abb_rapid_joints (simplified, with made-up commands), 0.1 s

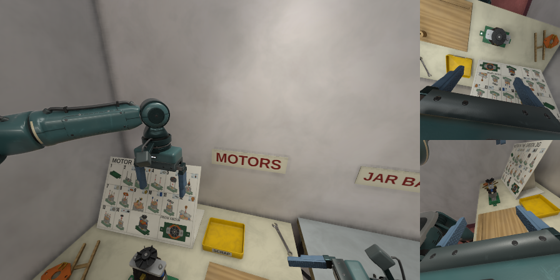R joints 53 70 -76 122 -36 38 -85, 345 -96 199, -1 95 -30, 100 1 -1, 110. L joints 118 52 -105 104 108 -95 50, 440 250 308, -1 2 -100, -1 100 2, 110. Torso joints 443. Base. Head 15 21. Camera 119 25 590, 90 25 -36, 26 -96 0
T_ROB_R: MoveAbsJ [53.4,70.0,-76.1,121.5,-36.0,37.7,-85.1], v10, fine, tool0;
T_ROB_R: g_MoveTo 110.0;
T_ROB_L: MoveAbsJ [118.4,52.1,-104.9,103.5,108.1,-94.7,50.2], v10, fine, tool0;
T_ROB_L: g_MoveTo 110.0;
Set_torso [442.8];
Set_base [0.0,0.0,0.0];
Set_head [15.3,20.9];

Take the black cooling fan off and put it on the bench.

T_ROB_L: MoveAbsJ [117.2,58.7,-105.6,114.5,105.7,-92.7,54.5], v500, fine, tool0;
Set_base [-0.3,0.1,0.0];
